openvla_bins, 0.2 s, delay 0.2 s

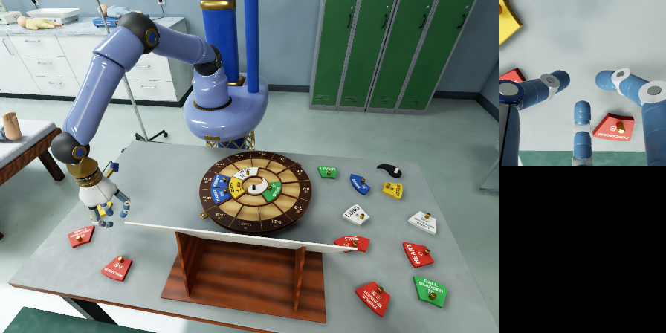R -401 146 760, 4 75 66, 78 38 -49, 30, tips 0 -23 147, 20 12 146, -20 11 147. Base. Camera 659, -3 -76 -65

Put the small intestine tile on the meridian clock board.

100 141 123 128 131 132 55 128 128 128 128 128 128 128 128 128 128 128 128
